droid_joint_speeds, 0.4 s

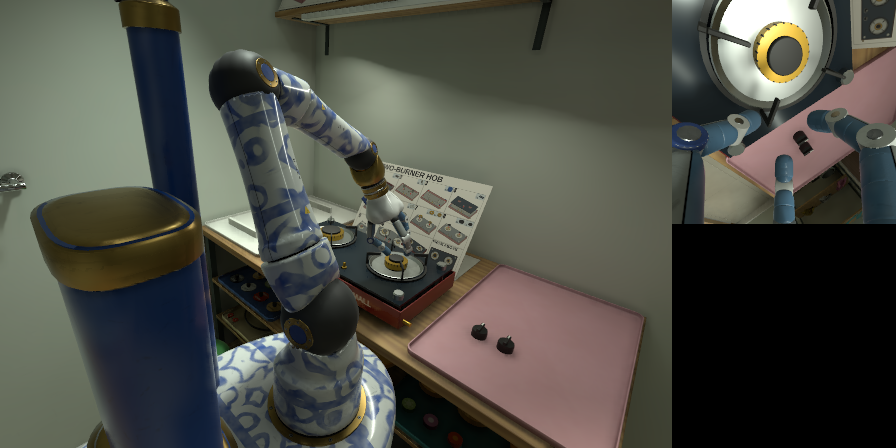R joints -104 28 -86 121 5 46 73, 435 115 162, 32 -31 -90, 51 -74 44, 47, tips 0 -32 147, 27 16 146, -27 16 147. Torso joints 478. Base. Camera -220 -291 527, 67 64 -38, 70 -71 4

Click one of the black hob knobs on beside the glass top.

[0.95, -0.43, 0.23, -0.02, 0.15, 0.04, -0.44, 0.66, 0.000, 0.000, 0.000, 0.000, 0.000, 0.000, 0.000, 0.000, 0.000, 0.000, 0.000, 0.000, 0.000]
